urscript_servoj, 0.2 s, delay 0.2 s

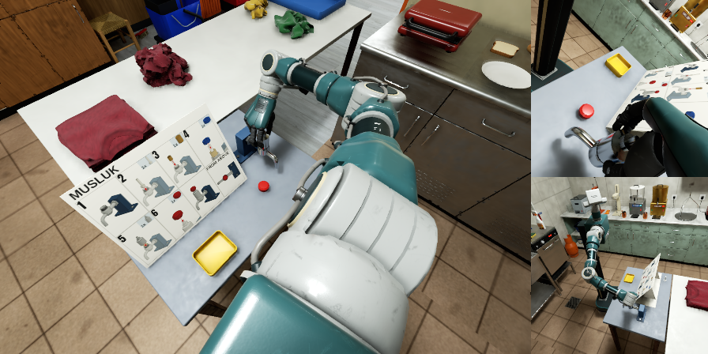R joints 13 69 -15 65 106 -94 -112, 378 -502 145, -2 -1 -100, -3 100 -1, 41, tips 15 18 124, 24 74 125, 6 74 125, -10 43 56, -22 42 51. Torso joints 821. Base. Head -57 57. Camera 90 -66 728, 29 -45 -84, -84 -54 0
servoj([0.2221, 1.2130, -0.2673, 1.1344, 1.8486, -1.6458, -1.9480])
rq_move(146)
set_thumb([0.015, 0.018, 0.124])
set_index([0.024, 0.074, 0.125])
set_middle([0.006, 0.074, 0.125])
set_ring([-0.010, 0.043, 0.056])
set_little([-0.022, 0.042, 0.051])
set_torso([0.821])
set_base([0.000, 0.000, 0.0000])
set_head([-0.9992, 0.9984])

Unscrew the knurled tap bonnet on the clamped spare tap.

servoj([-0.2923, 1.3940, -0.0335, 1.3192, 2.1643, -1.1629, -1.6292])
rq_move(123)
set_thumb([0.015, 0.014, 0.124])
set_index([0.024, 0.078, 0.125])
set_middle([0.006, 0.079, 0.125])
set_ring([-0.010, 0.040, 0.063])
set_little([-0.022, 0.040, 0.056])
set_base([0.000, 0.000, 0.0004])
set_head([-0.9993, 0.9968])
